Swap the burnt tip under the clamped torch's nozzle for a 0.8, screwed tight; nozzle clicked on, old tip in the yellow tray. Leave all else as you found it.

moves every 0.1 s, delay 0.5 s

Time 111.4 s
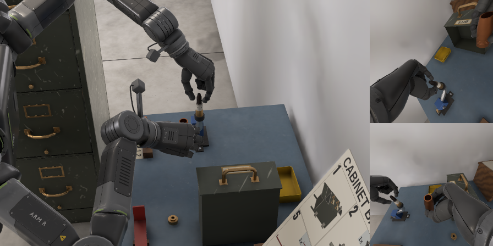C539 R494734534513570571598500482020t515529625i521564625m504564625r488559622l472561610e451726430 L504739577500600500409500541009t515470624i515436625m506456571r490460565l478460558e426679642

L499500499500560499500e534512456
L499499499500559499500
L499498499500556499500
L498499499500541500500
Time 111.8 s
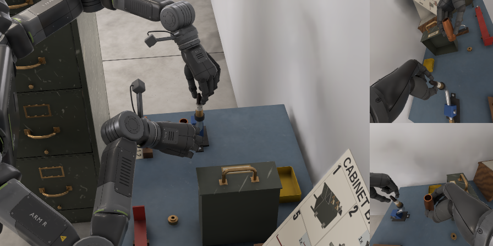C539 R494734534513570571598500482020t515529625i521564625m504564625r488559622l472561610e451726430 L504739577500600500454500589009t515470624i515436625m506456574r490460566l478461559e432696641

L498499500501521500500
L498499501
Rt502517495m500496499
hold
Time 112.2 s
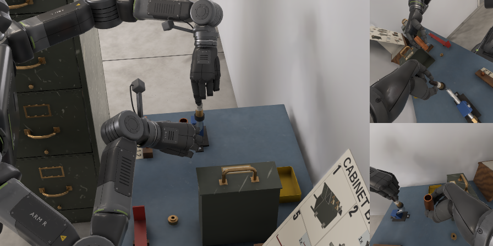C539 R494734534513570571598500482020t515529625i521564625m504564625r488559622l472561610e451726430 L505739577500600500519500598009t515470624i515436625m506456574r490460566l479461560e442699628

hold
L499499500500500500500
L499499501
hold
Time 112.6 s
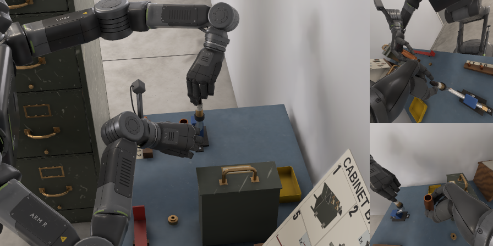C539 R494734534513570571598500482020t515529625i521564625m504564625r488559622l472561610e451726430 L504739577500600499553501585009t515470624i515436625m506456574r490460566l479461560e448699616

L499500501
hold
hold
hold
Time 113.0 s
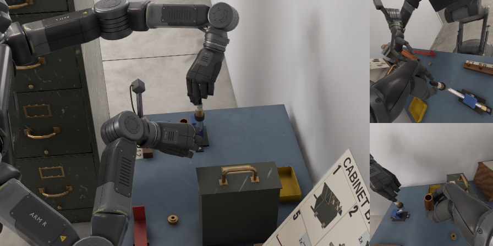C539 R494734534513570571598500482020t515529625i521564625m504564625r488559622l472561610e451726430 L504739577500600500553500585009t515470624i515436625m506456574r490460566l479461560e448699616

L499499501500499500500t500497500i500502500
L499499501500498500500t500496500i500504500
L498499501500495500500t500496500
L498499500500493500500t500496500i500504500
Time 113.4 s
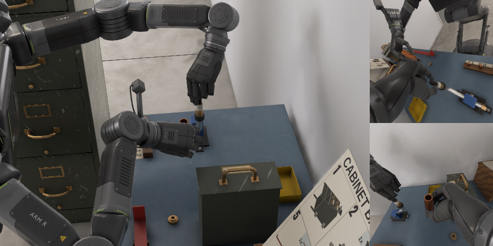C539 R494734534513570571598500482020t515529625i521564625m504564625r488559622l472561610e451726430 L504739577500600500553500585009t515470624i515436625m506456574r490460566l479461560e448699616

L498498500500488500500t500496500i500504500e493498515
L499498500500481500500t500501500i500503500
L499499501500468500500t501496499i501504499r500500499l500500499
L499499501500455499500t502491497i502508497m500500497r500500497l500500497e472499547
L498499501500446499500t502486496i502511496
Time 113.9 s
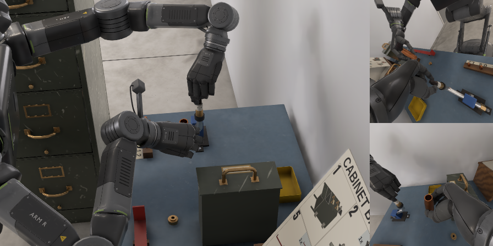C539 R494734534513570571598500482020t515529625i521564625m504564625r488559622l472561610e451726430 L505739577500600500551500586004t515467624i515439625m506456574r490460566l479461560e447699617

L498498501500442499500m500500497r500500497e466486543
L498498500499445500500i501512496m500500497r500500497l501499498e469478532
L499498500499449499500t504489497m500500497r500500497l501499498
L499498500499452499500m500500497r500500497l501499498
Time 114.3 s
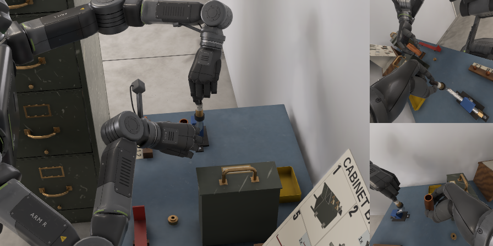C539 R494734533513570571598500482020t515529625i521564625m504564625r488559622l472561610e451726430 L505739577500600500521500598003t514466624i516441626m506456574r490460566l479461559e441699630

L499498500500454499500m500500497r500500497l500500498e488469502
L499498500500455500500
L499498500500456500500t504489496m500500497r500499497l500500498
L499498500500453500500e508486486
